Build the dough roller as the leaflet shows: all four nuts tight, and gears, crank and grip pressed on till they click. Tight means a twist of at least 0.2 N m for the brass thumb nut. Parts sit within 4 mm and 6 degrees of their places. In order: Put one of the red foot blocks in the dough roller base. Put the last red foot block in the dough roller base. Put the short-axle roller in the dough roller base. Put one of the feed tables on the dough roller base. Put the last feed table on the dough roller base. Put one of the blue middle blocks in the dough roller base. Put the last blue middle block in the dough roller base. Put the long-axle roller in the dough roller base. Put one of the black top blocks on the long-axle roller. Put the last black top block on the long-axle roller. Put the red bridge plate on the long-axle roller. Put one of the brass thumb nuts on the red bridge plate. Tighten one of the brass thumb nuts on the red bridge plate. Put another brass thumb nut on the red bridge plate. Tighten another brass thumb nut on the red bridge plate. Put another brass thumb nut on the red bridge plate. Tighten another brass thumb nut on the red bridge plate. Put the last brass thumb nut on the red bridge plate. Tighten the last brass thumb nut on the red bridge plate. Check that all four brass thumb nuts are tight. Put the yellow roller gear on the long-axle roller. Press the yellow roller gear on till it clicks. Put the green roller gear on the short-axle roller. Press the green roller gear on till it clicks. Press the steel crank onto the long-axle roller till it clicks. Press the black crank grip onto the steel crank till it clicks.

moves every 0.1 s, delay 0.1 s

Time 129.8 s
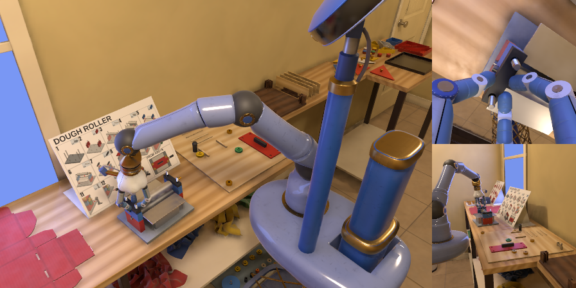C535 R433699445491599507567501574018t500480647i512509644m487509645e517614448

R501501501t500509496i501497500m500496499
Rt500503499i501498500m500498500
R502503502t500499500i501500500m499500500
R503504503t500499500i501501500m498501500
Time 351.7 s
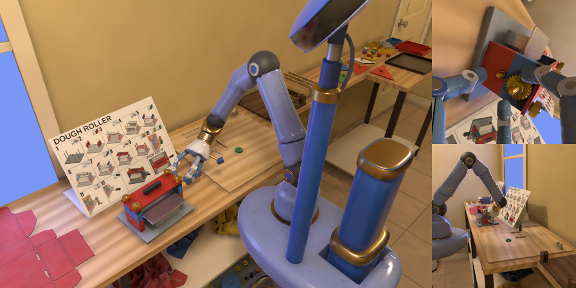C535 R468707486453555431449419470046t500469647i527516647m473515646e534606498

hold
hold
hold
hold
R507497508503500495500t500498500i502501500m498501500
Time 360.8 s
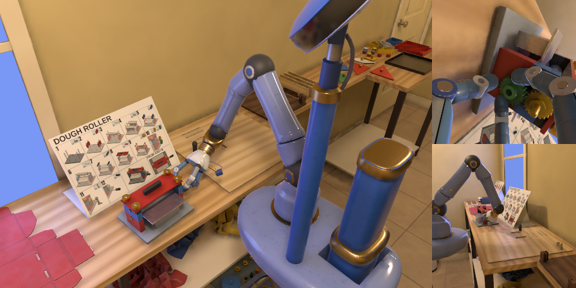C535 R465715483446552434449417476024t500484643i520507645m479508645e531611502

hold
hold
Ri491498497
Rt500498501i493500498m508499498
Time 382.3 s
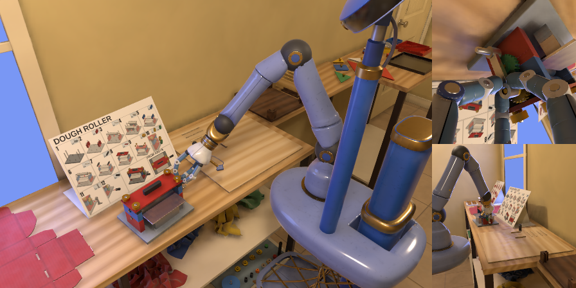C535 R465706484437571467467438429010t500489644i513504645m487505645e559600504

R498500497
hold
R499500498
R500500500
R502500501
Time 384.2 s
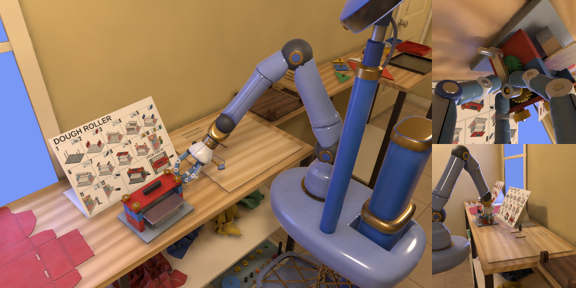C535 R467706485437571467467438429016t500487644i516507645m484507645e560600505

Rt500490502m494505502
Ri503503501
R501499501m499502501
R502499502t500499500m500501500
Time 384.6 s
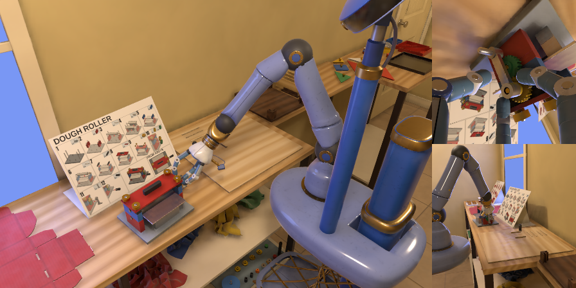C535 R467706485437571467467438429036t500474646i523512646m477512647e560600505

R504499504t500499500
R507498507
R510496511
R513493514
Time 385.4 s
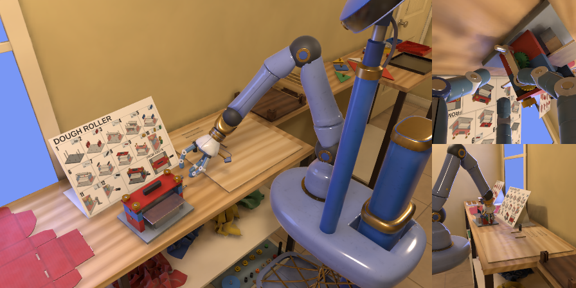C535 R473703492437571467467437429038t500473646i524513646m477513647e565597504

hold
R501497510500499499500t500497500i502502500m497502500
R501494521499497497500
R501492535498495495500
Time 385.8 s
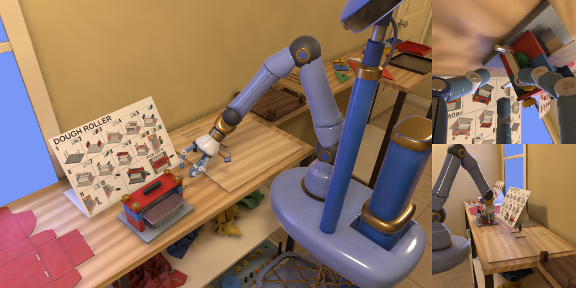C535 R473703493438571467467438429039t500472646i524513646m476513647e565597504

R502492545498493493500
R503494553498492492500i501500500
R503496557497491491500
R503500558497491491500
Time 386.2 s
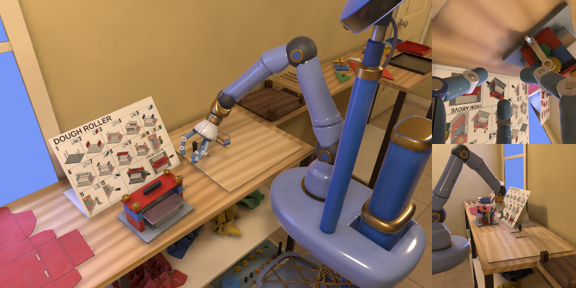C535 R474699511448575459468439428044t500470646i526515646m474515647e563600510

R503503558497491492500
R503507558497491492500
R503511557496491492500
R503514551496492493500
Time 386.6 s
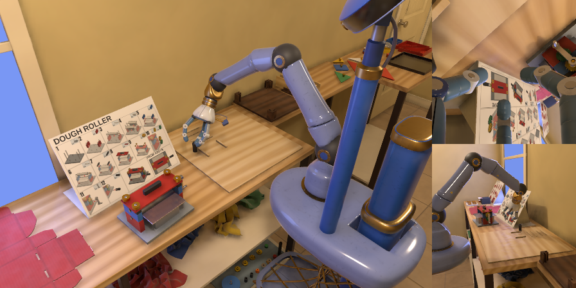C535 R475701536465579450470440426044t500470646i526515646m474515647e554611524

R502514544497493495500
R501511533498495497500
R501508521498497498500
R500504509
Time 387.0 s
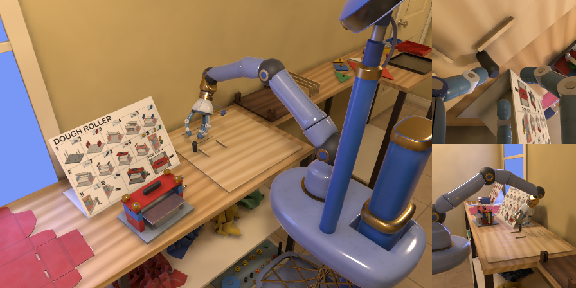C535 R477706555478579443472439426044t500470646i526515646m474515647e547630537

hold
hold
hold
hold
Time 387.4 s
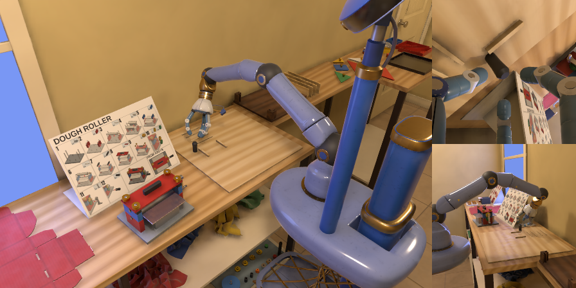C535 R477707557479579442473438426044t500470646i526515646m474515647e546633539

hold
hold
R499499501
hold
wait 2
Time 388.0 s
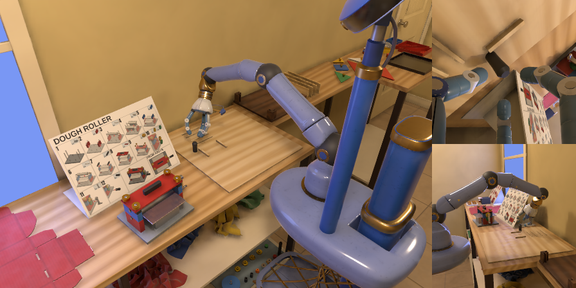C535 R476707557479579442473438426044t500470646i526515646m474515647e546633539

R497506493
R495512488
R495517489
R498519495
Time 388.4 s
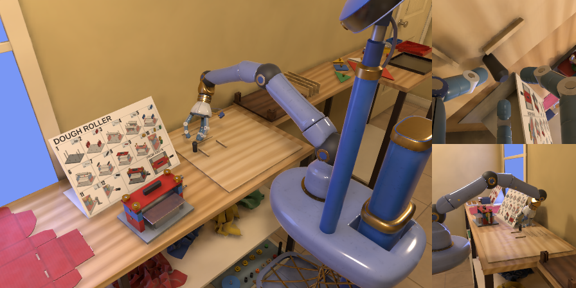C535 R475710554479579442473438426044t500470646i526515646m474515647e545633538

R499519499e494507499
R500515500
R500509499
hold
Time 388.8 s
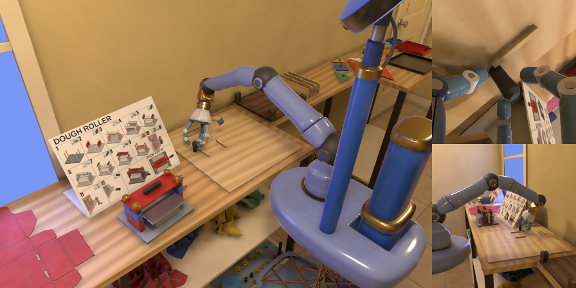C535 R475718553479579442473438426044t500470646i526515646m474515647e543636538

hold
Rt500502500i498499500m503499500
Rt500508500i493496500m508496500
Rt500512500i490494500m511494500
Rt500511500i490494500m510494500
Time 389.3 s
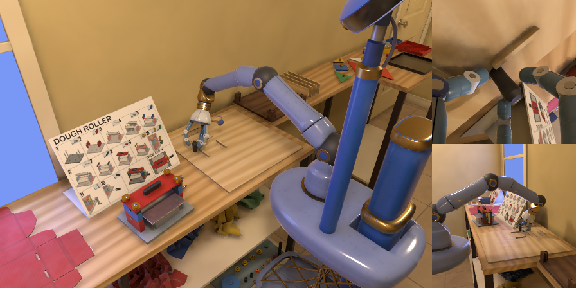C535 R475718553479579442473438426039t500473646i524514646m476514647e543636538

Rt500504499i495497498m506496498
Rt500508496i489494494m512493494
Rt500512494i482491490m518490489
Rt500512493i481491489m519490488
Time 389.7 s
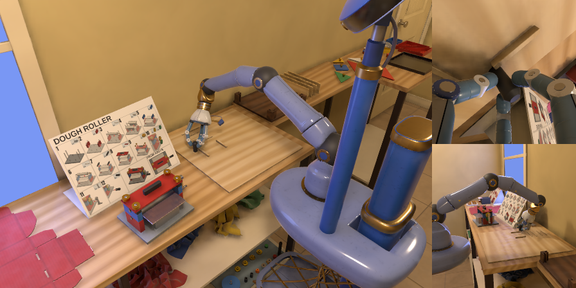C535 R475718553479579442473438426019t500484645i517508646m484508646e543636538

Rt500510495
Rm519492490
R500499500
R500497500i482492490m519493490
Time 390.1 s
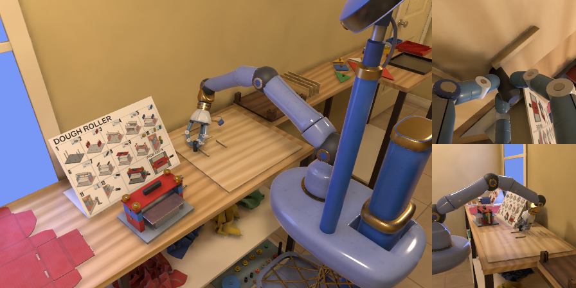C535 R475718553479579442473438426016t500486644i516507645m485506645e543636538

R500495500
R500492500
R500490500
R500486500
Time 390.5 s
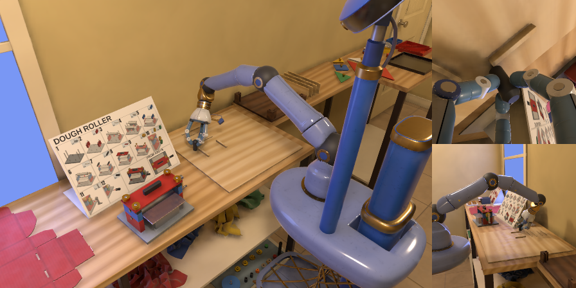C535 R475716553479579442473438426016t500486644i516507645m485506645e543635538

R500484500
R500487500
R500492500
R500496500
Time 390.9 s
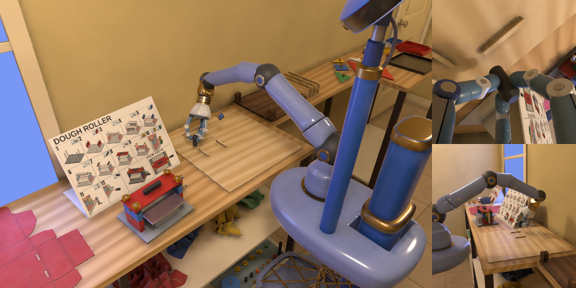C535 R475710553479579442473438426016t500486644i516507645m485506645e544633537

hold
Rm519494490
hold
hold
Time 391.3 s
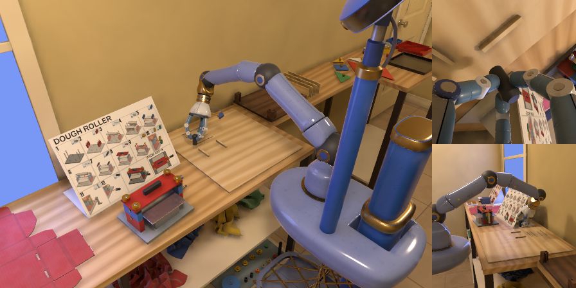C535 R475709553479579442473438426016t500486644i516507645m485507645e544632537

hold
R501492497498505497500
R502484493496511493500
R503484488494519488500i481493490
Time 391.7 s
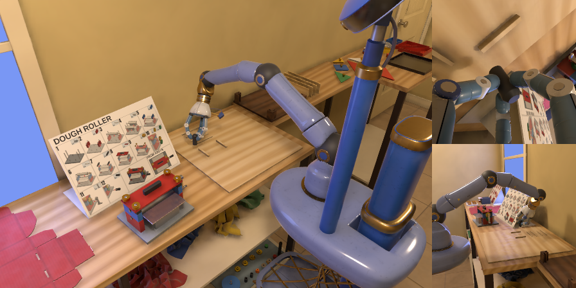C535 R475708553478578442470438428016t500486644i516507645m485507645e544632537

R503491484491526485500
R503496482488530483500
R504499481487531481500
R504502481487531480500
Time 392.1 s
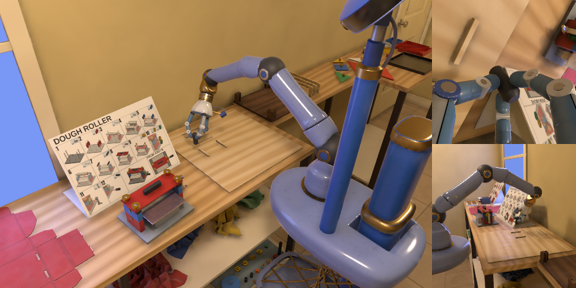C535 R476704546474576441435441452016t500486644i516507645m485507645e547624532

R504503481486530480500
R504503481485530480500
R503503481485529481500m520495490e499491487
R504504481485529480500
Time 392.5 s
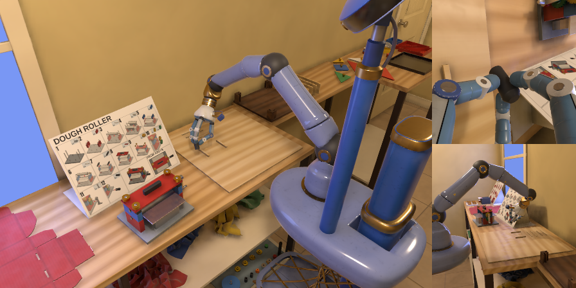C535 R477705538469573439408460500016t500486644i516507645m485507645e548619527

R504504480484529480500
R504503481484528480500i480494490
R504504481483528479500
R503504480482528479500
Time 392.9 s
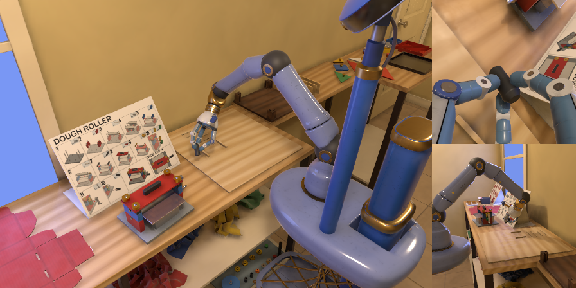C535 R479706530463569438411494545016t500486644i516507645m485507645e548615522

R503504482483527480500i480493489m520494489
R504503482482526480500
R504503481481526479500
R504504480481526479500t500508496
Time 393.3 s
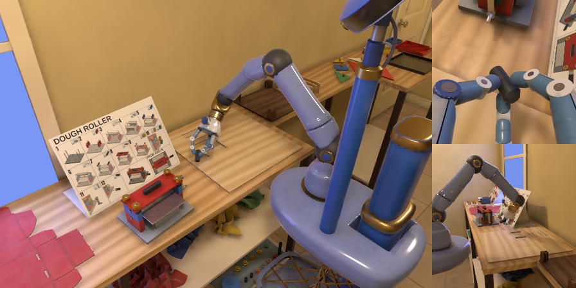C535 R480708521459565436440533573016t500486644i516508645m485508645e548612518

R503504480481526479500
R503504481480525479500
R503504481479525479500e497498492
R503505480479524479500
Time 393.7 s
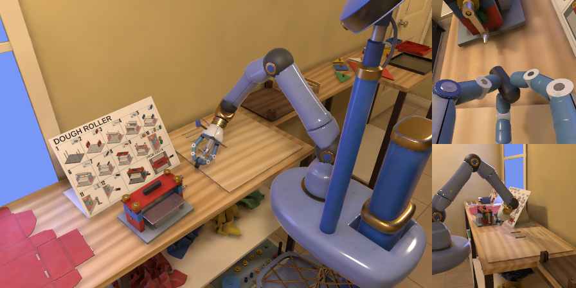C535 R482710513454561435486567573016t500486644i516508645m485508645e548611515

R501506478479523479500i479494489
R498509477481520482500
R494511477485516485500
R491511481491510491500
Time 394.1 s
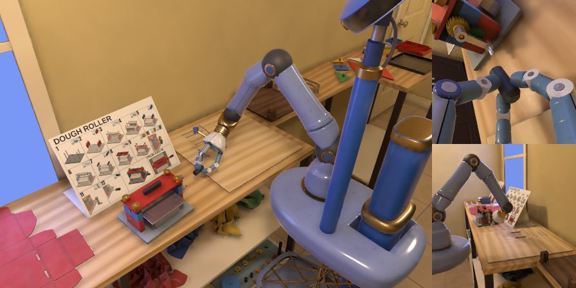C535 R482712504450556434530583547016t500486644i516508645m485508645e547611512

R491510486496504496500
R494506493m521495489
hold
hold
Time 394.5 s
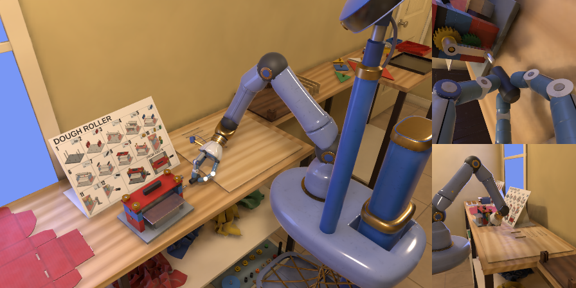C535 R478717497449555434542583536016t500486644i516508645m485508645e543613511

hold
R496502496500501500500
R493504492500502500500
R494503493
